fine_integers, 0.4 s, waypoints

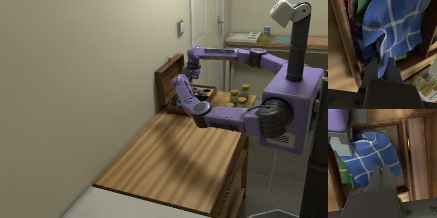R 654 -194 917, 16 29 -94, 96 16 21, 4. L 585 -143 852, -4 -55 -83, -7 -83 55, 17. Base. Camera -166 1277 1642, 50 -74 -45, -85 -53 -7
65421,-19377,91671,-19300,-23413,-5134,406,58534,-14253,85232,25518,-1001,-292,1735,0,0,0

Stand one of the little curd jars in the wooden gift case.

65419,-19376,91671,-19301,-23416,-5139,703,58715,-11587,89276,25512,-1000,-302,1735,-1,0,-1
